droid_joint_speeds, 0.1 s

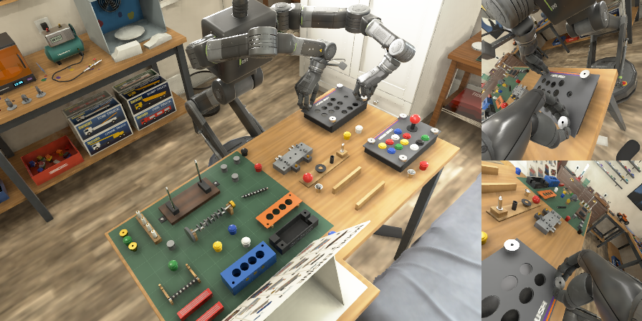R joints 121 -10 -115 88 111 -101 173, 415 24 863, 1 0 -100, 7 -100 0, 17, tips 14 30 124, 24 61 125, 6 63 125, -10 43 56, -22 42 51. L joints 98 37 -91 63 127 -95 -99, 537 219 863, 0 -1 -100, 58 82 0, 17, tips 14 -31 124, 24 -61 126, 6 -63 125, -10 -43 56, -22 -42 51. Torso joints 194. Base. Camera 1192 -866 1735, -59 40 -70, 63 77 -10

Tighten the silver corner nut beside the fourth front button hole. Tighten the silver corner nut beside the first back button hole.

[0.00, 0.00, 0.00, 0.00, 0.00, 0.00, 0.00, 0.98, -0.005, -0.059, 0.023, 0.010, 0.024, 0.018, -0.007, 0.018, 0.021, 0.000, 0.000, 0.000, 0.000, 0.000, 0.000, 0.00, 0.00, 0.00, 0.00, 0.00, 0.00, 0.00, 0.98, -0.001, 0.053, 0.020, 0.009, -0.028, 0.012, -0.006, -0.020, 0.006, 0.000, 0.000, 0.000, 0.000, 0.000, 0.000, 0.000, 0.000, 0.000, 0.00]
